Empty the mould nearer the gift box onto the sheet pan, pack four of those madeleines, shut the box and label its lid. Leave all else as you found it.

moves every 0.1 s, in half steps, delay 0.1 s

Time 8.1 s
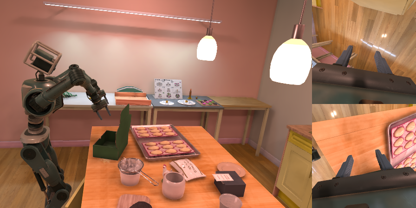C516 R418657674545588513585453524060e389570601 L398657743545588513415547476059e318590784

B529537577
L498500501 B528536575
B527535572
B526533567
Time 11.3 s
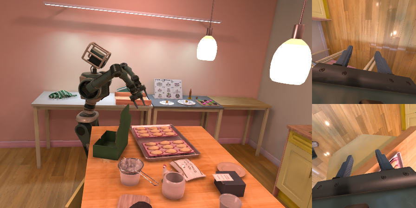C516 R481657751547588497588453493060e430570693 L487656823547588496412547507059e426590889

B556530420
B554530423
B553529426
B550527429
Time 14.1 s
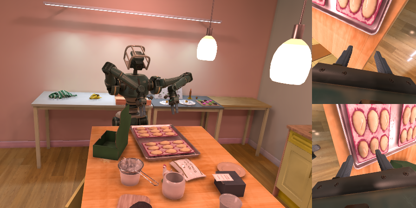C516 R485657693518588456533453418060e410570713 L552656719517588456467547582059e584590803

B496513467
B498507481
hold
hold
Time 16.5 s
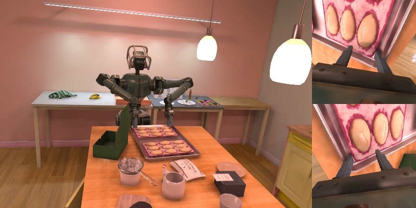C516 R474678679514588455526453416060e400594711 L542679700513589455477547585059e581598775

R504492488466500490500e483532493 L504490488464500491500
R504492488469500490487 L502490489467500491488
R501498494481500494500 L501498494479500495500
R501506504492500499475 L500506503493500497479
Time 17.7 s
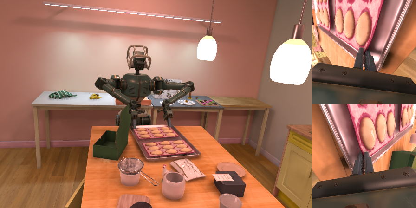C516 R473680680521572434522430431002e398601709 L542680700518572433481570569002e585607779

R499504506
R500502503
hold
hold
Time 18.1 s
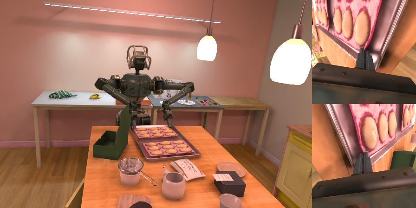C516 R473681680521572434522430431002e398602709 L542681701518572433481570569001e585608779

R498476501497500500500 L502476503497498500500
R496452501494500499500 L503452505493498497500
R494442502493502497500 L503442508493498497500e507472520
R494442502493502497500 L505442507493498497500e504470519
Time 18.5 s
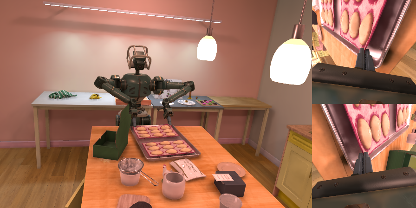C516 R473675681521570432521429433002e396599710 L542675702519570431481572567001e586606781

R494444502494500499500e488466514 L505444504
R493444500e484462516 L505444504497498500500
R493444500503502500500 L507444503502496499500
R494446499507502503500 L507446503507496500500
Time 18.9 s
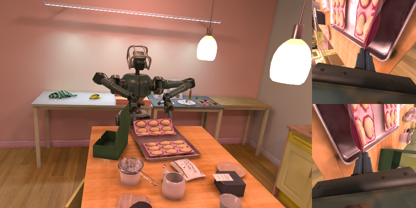C516 R472662681522568430520427435002e393592713 L543662703520568429480573565001e587600785

R495446496511502505500 L506446501512498504500
R495450496513502505500 L507450503515498504500
R494470499 L507468503
R496490498
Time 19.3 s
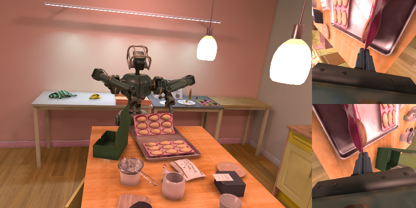C516 R471651681520574436522433429002e389585716 L543651703519574435478567571001e587594788

L504500499
R496498498501502502500 L504498499
R494484499504502502500 L504482502504500499500
R494466499507502503500e496478512 L504466502508500501500e496478508
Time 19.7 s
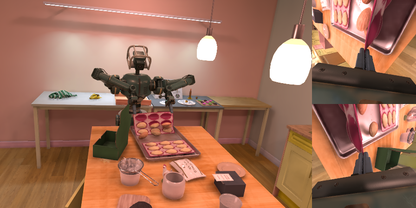C516 R471650682520575437522434428002e389584717 L543650703519575436478567571001e587593789

R494458499507502503500 L504460502508498501500e493474507
R497458500507502503500 L502458503508498501500
R496458498508502504500 L502456503507498500500
R494456499 L504456502507498500500
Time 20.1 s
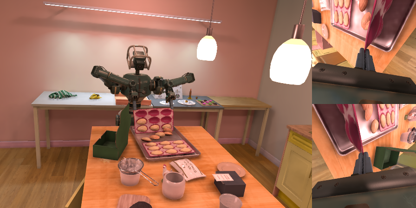C516 R471641682519578441523438425002e387580720 L543641704517578440477562575001e586588790

R494458499505502504500 L504458502506498501500
R496460501505502504500 L504460502506500501500
R496476498 L504476502
R496492498
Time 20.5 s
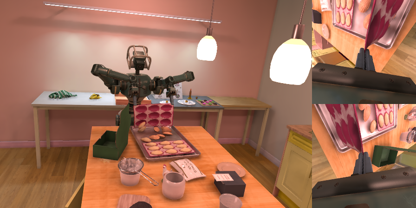C516 R471632682518581444524441423002e387577722 L543632704516581443477559577001e585585791

L504500499
hold
hold
hold
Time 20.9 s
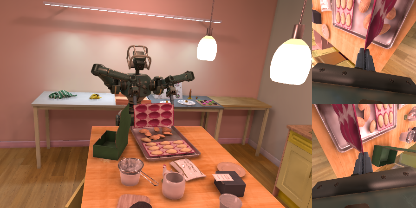C516 R471632682518581444524441423002e387577722 L543632704516581443477559577001e584585792

hold
hold
hold
hold
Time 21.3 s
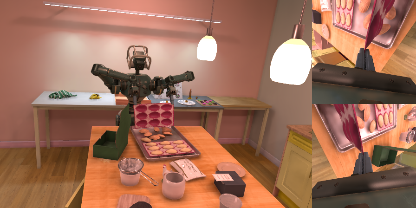C516 R471632682518581444524441423002e387577722 L543632704516581443477559577001e584585792

hold
hold
hold
hold
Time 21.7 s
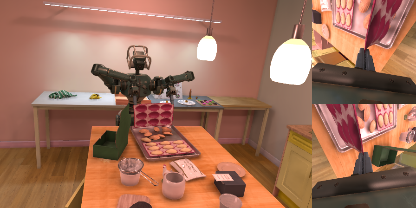C516 R471632682518581444524441423002e387577722 L543632704516581443477559577001e584585792

hold
hold
hold
hold
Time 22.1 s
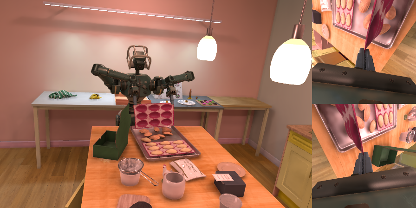C516 R471632682518581444524441423002e387577722 L543632704516581443477559577001e584585792

hold
hold
hold
hold
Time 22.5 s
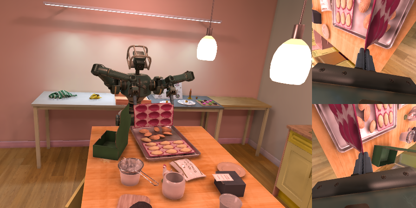C516 R471632682518581444524441423002e387577722 L543632704516581443477559577001e584585792

hold
hold
hold
hold
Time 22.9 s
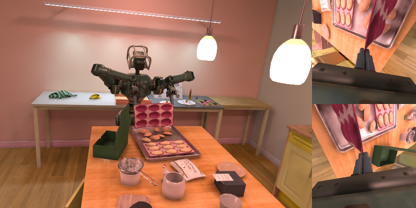C516 R471632682518581444524441423002e387577722 L543632704516581443477559577001e584585792

hold
hold
hold
hold
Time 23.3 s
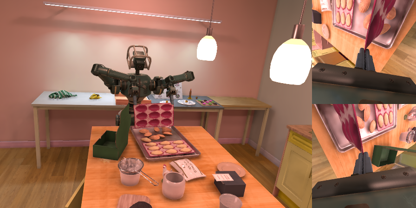C516 R471632682518581444524441423002e387577722 L543632704516581443477559577001e584585792

hold
hold
hold
hold
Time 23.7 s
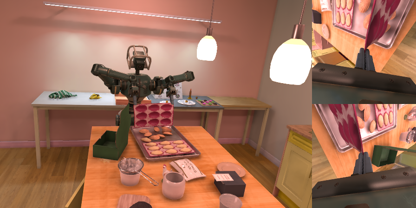C516 R471632682518581444524441423002e387577722 L543632704516581443477559577001e584585792

hold
hold
hold
hold
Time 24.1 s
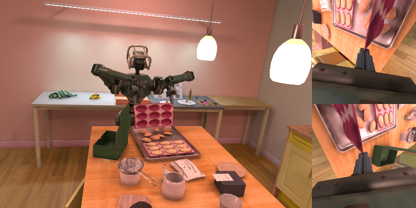C516 R471632682518581444524441423002e387577722 L543632704516581443477559577001e584585792

hold
hold
hold
hold
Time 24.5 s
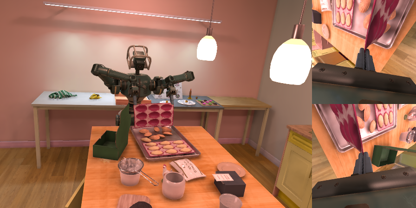C516 R471632682518581444524441423002e387577722 L543632704516581443477559577001e584585792

hold
hold
hold
hold
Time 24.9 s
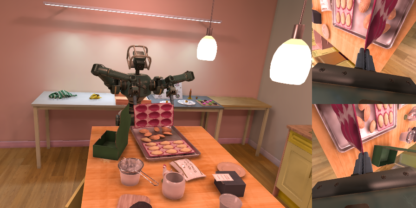C516 R471632682518581444524441423002e387577722 L543632704516581443477559577001e584585792

hold
hold
hold
R500488456501506502500 L514488458502502499500
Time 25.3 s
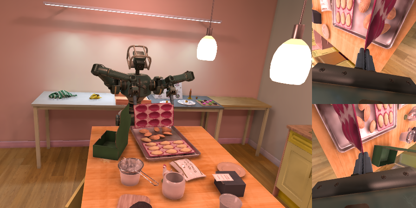C516 R471632682518581444524441423002e387577722 L543632704516581443477559577001e584585792

R498478421501510502500e520500493 L516478418502504499500e473488455
R460486426 L480484416502504499500e459480438
R417496451498504501500 L437492439e447476432
R391498467 L408494460
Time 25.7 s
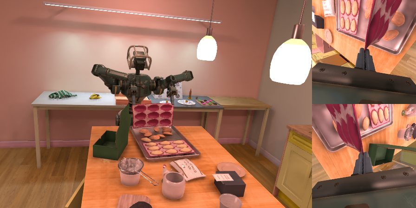C516 R467629670516581444521442421002e387578721 L540629690513581443479558579001e579583783

R387502472 L402500472
R392504471 L404504472
R392504471 L404504472
R389504471 L400504473
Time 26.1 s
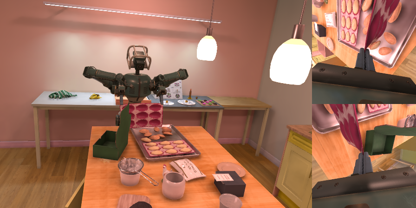C516 R444629664516581443521441422002e369584727 L518629683514581443479559578001e566579769

R387504472e439532538 L398502474e415488450
R389504471e444530539 L399502475
R392504471 L401502474
R392504471 L401504474
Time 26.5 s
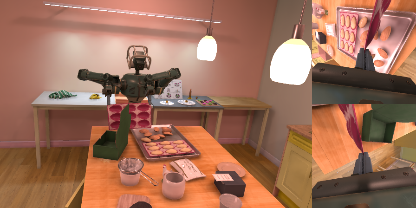C516 R422629658516581443521441422002e355592735 L495629677514581443480559578001e548576758

R389504471 L398504474
R389506471 L398504474
R394512475 L403508473499500498500
R415534480498502501500 L421530478
